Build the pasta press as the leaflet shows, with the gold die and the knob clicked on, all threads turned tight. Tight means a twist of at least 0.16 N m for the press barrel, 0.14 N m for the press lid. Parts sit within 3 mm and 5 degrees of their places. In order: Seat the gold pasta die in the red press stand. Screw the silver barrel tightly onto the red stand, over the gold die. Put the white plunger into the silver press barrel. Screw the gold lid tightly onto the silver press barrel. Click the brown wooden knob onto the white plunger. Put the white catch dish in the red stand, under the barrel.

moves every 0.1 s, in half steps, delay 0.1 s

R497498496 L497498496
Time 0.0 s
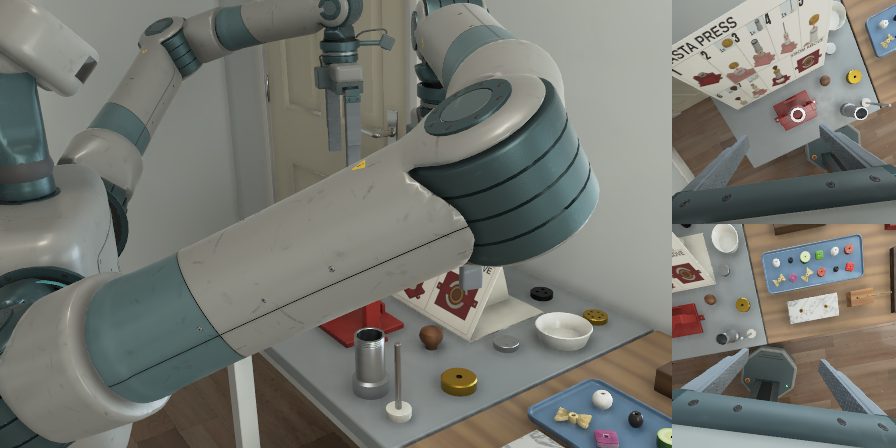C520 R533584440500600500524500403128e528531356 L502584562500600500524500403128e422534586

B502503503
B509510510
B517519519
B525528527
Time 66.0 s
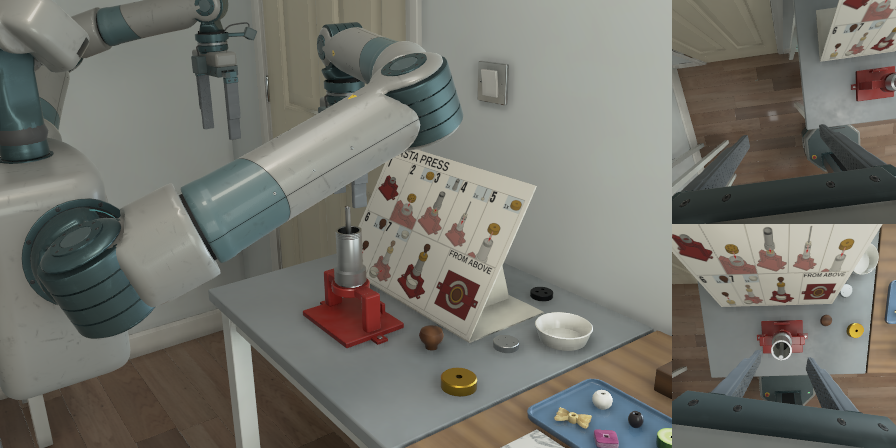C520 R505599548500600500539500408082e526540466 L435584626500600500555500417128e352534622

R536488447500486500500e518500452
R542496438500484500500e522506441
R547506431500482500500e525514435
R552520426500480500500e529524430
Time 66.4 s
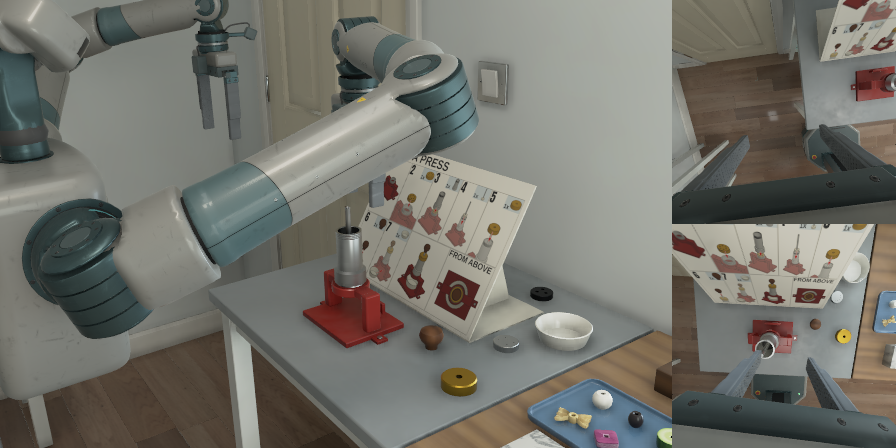C520 R511597539500600500547500412082e529540457 L436584626500600500555500417128e352534622

R552534426500480500500
R553546428500480500500
R549560429500478500500
R551576428498474500500
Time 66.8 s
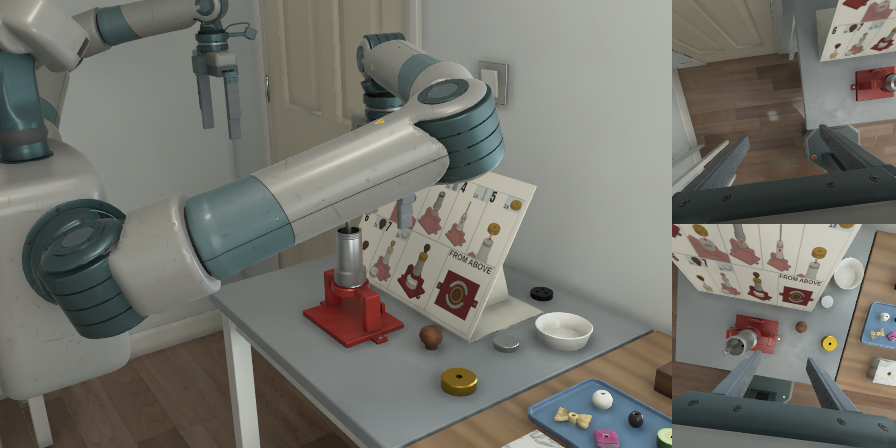C520 R520602527500600500557500418082e534545444 L436584626500600500555500417128e352534622

R550588426498472500500
R550596426500472500500
R550596426500472500500e516562424
R552594424500472500500e510558427
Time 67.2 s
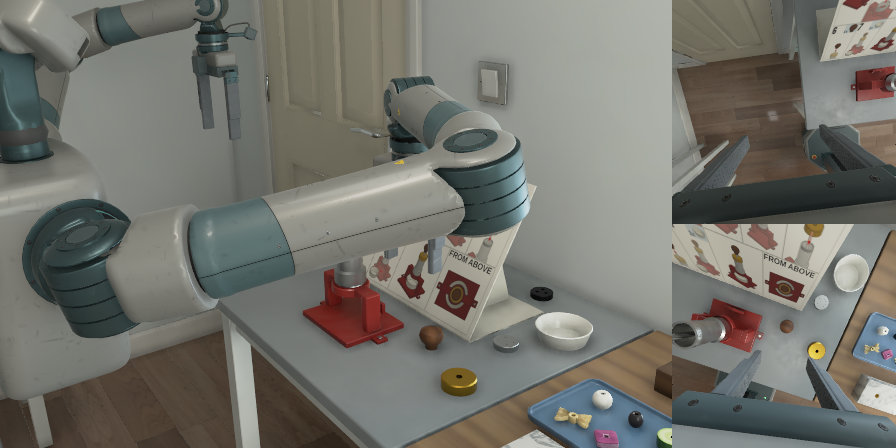C520 R530620513500600500571500430082e539557430 L436584626500600500555500417128e352534622

R554592422500472498500e505554424
R554590422500472498500
R549588429500474500500
R541586440500476500500
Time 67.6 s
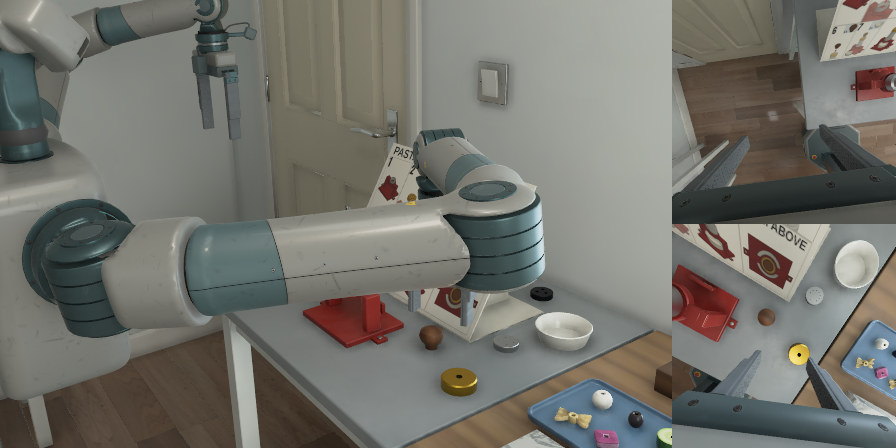C520 R540637500500600500583500444082e540567416 L436584626500600500555500417128e352534622

R529576456500480500500
R517564471500484498500
R509542484500490498500
hold
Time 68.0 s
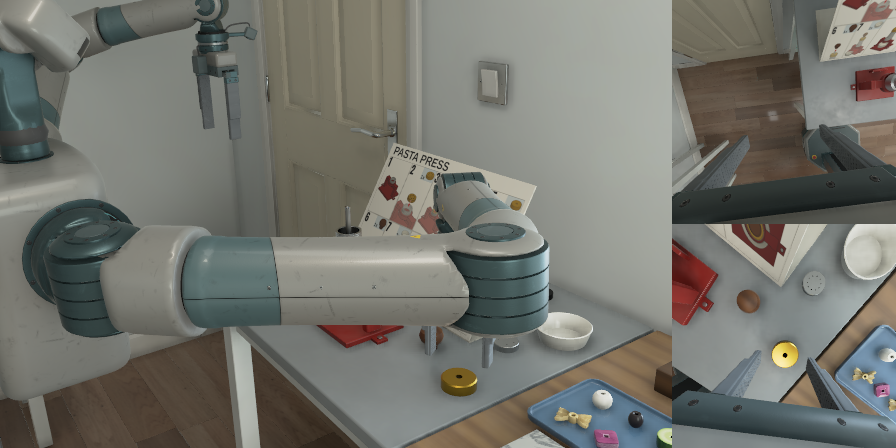C520 R545650492500600500589500454082e540575408 L436584626500600500555500417128e352534622

R502504498500498500500
hold
hold
hold
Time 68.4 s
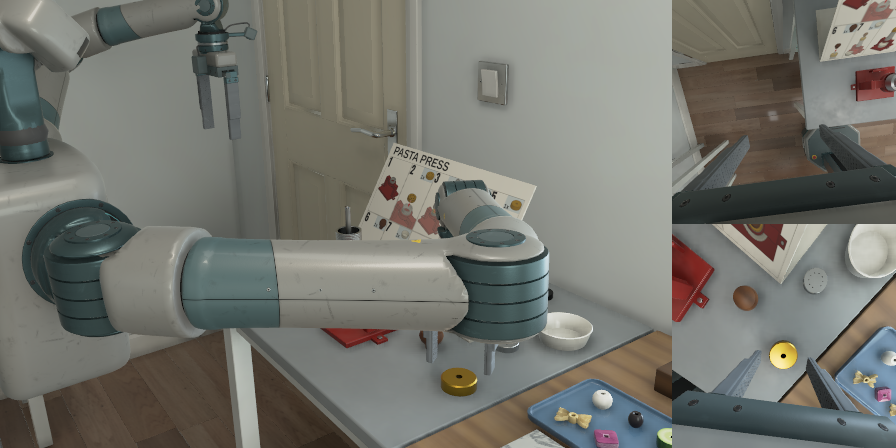C520 R546652492500600500590500456082e540577407 L436584626500600500555500417128e352534622

hold
hold
R498498500
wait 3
R498518498
R497536496
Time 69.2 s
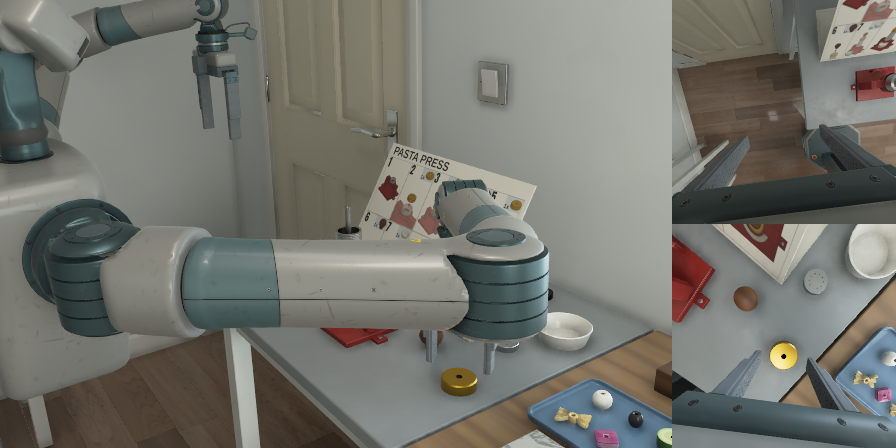C520 R546652492500600500590500456082e540576408 L436584626500600500555500417128e352534622

R497548496
R499542496
R500526498502500500500
hold
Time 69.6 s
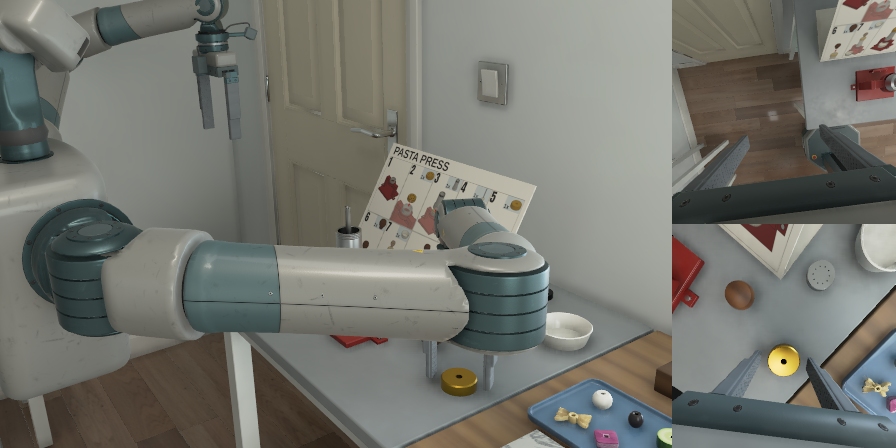C520 R546660492500600500590500456082e540580408 L436584626499600500555500417128e352534622

R500502498
hold
hold
R500498498500500500460
R498498498500500500460
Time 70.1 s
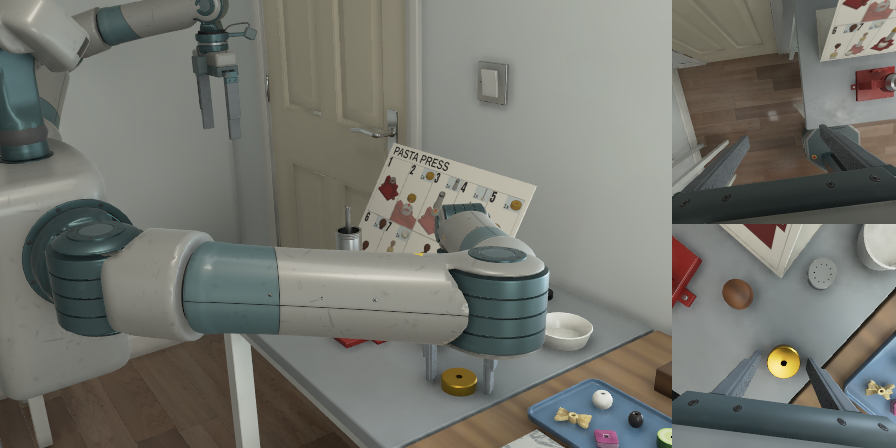C520 R546661492500600500590500456082e540581408 L436584626500600500555500417128e352534622

R498498498500500500460
R498498498500500498460
R500498498500500500490
R500498498500500500490
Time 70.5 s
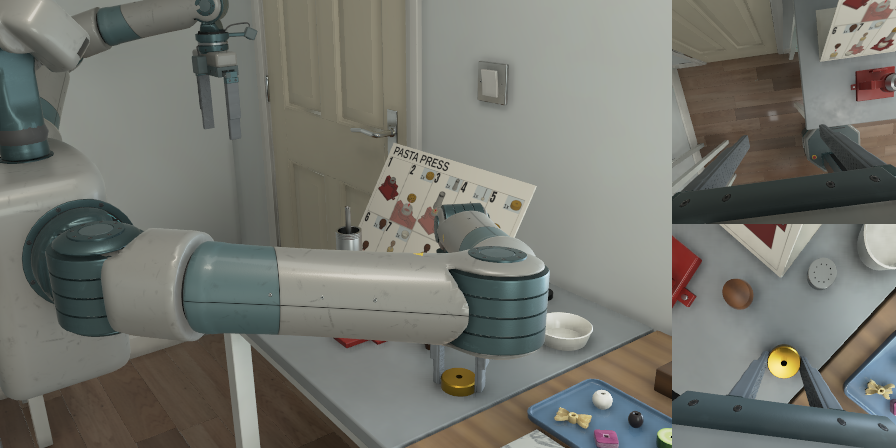C520 R546661492500600500590500456056e540581408 L436584626499600500555500417128e352534622

R500486498500500500490e503488506
R498466500
R496448503500498500500
R491440508500496500500
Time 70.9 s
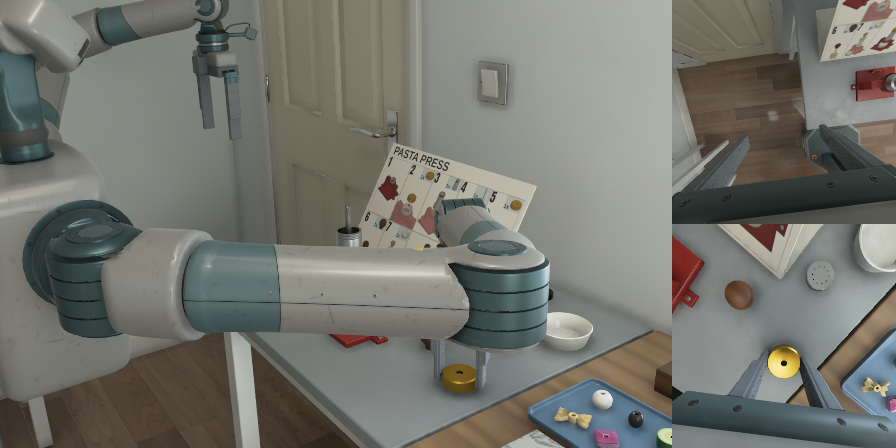C520 R546658492500600500590500456057e540579408 L436584626499600500555500417128e352534622

R485438517500494500500
R476434528500492500500
R469426542500490500500
R457418556500488500500
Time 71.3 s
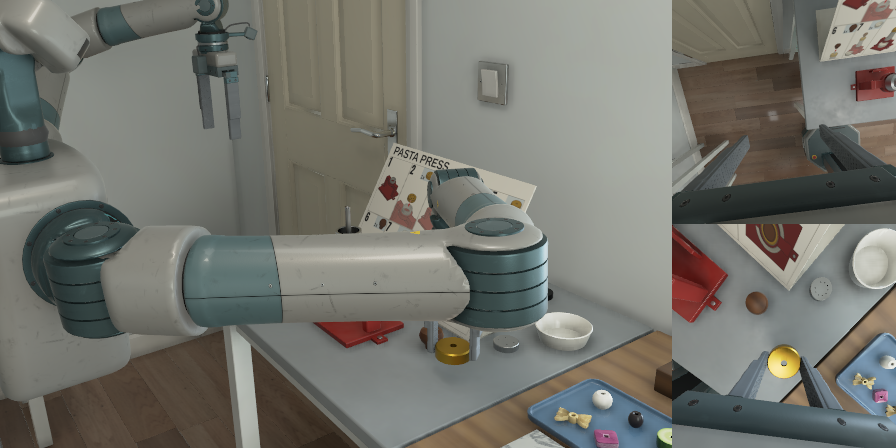C520 R543647496500600500591500459057e540574410 L436584626499600500555500417128e352534622

R450412565500486500500
R445410570500486500500e499446579
R445408570500486500500
R445406568500486500500
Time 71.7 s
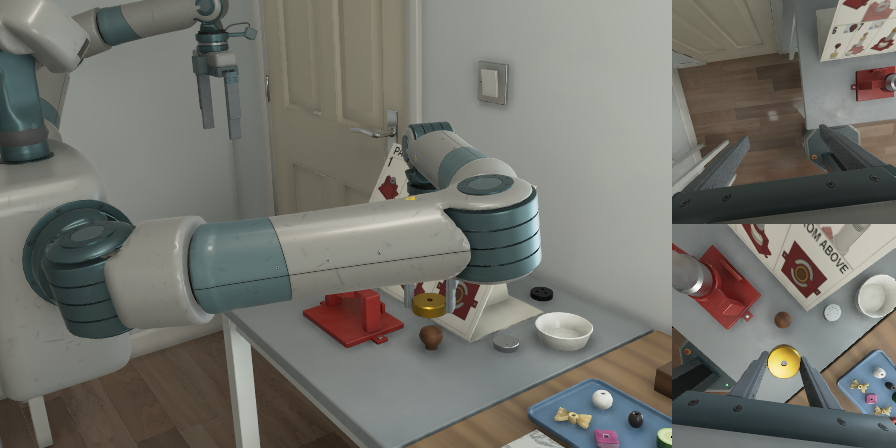C520 R535633506500600500594500466057e540566421 L436584626499600500555500417128e352534622

R446404566502486500500
R448404566502486500500
R446406566500484500500
R447410568500486500500e476446583
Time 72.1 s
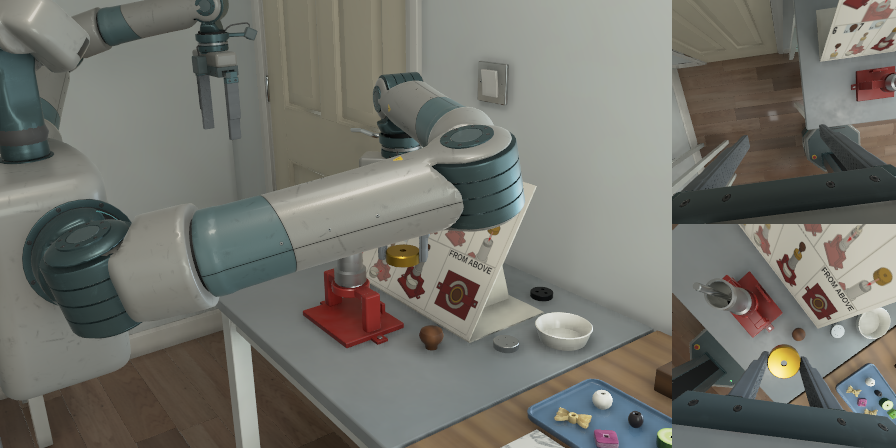C520 R525614520500600500597500476057e538556435 L436584626499600500555500417128e352534622

R443420573500486500500e472450586
R442430575502486500500e468456587
R442444575500488500500e466466587
R445458570500488500500e467474581
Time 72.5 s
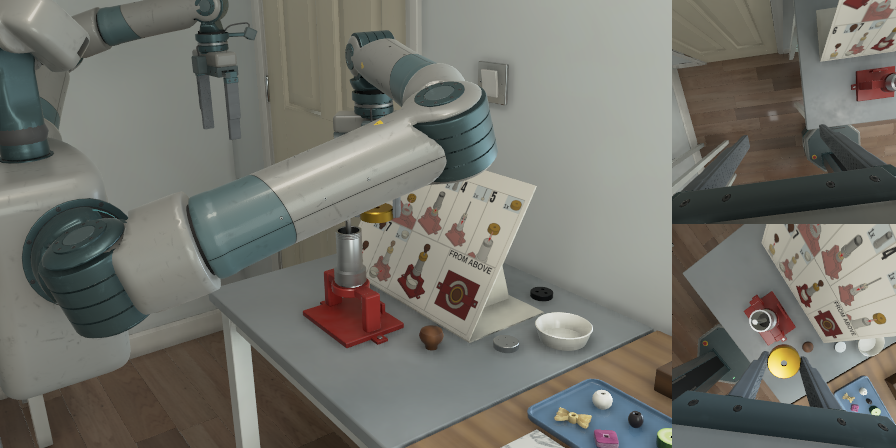C520 R514600534500600500599499485057e533547450 L435585626499600500555500417128e352534622

R452472563500490500500e470482572
R458486554502492500500
R467502542502494500500
R473516533502494500500
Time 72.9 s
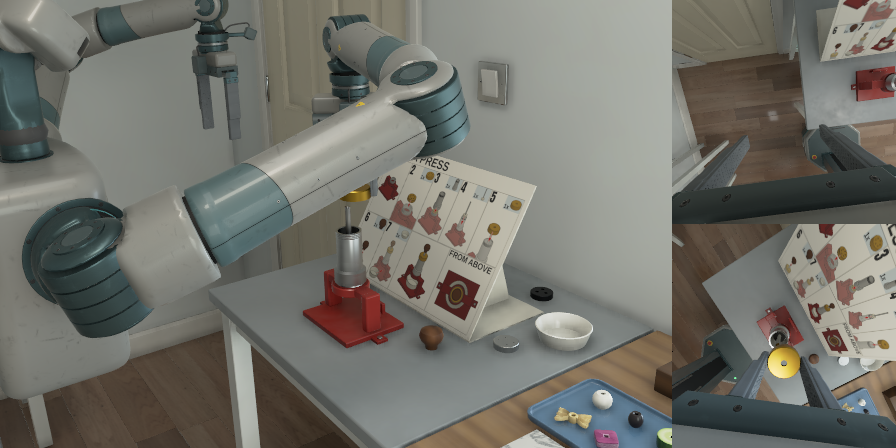C520 R506596546500600500600500490057e528543463 L435584626500600500555500417128e352534622

R483518521
R491512510
hold
hold
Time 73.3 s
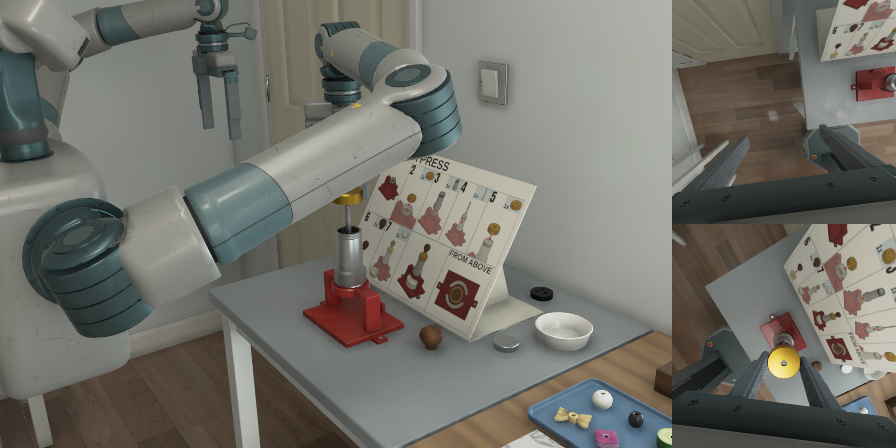C520 R503599550501600500600499493057e526544469 L436584626499600500555500417128e352534622

hold
R499496496500498500500
hold
hold
hold
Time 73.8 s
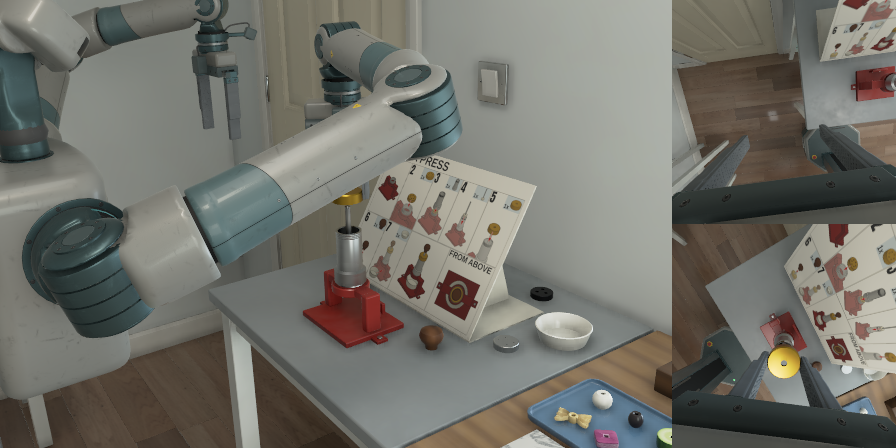C520 R503599550501600500600499493057e526544469 L435584626500600500555500417128e352534622

hold
hold
R499498496
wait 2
R499508496
R499518496
R499528496
R499532496
